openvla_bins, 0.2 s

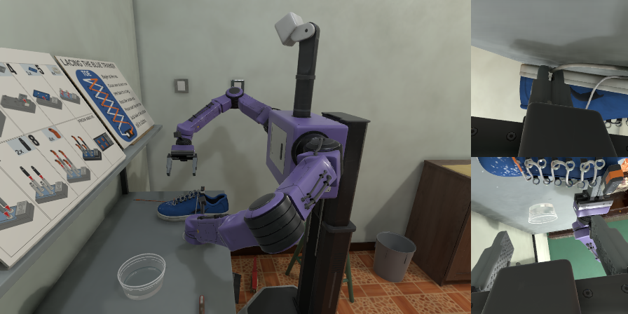R -225 63 1037, 4 85 -52, 100 0 7, 94. L -91 263 939, 9 24 97, -99 -6 11, 4. Base. Camera 567, 2 -95 -31

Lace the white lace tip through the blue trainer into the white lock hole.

128 128 128 128 128 128 255 127 106 125 109 134 143 0 128 128 128
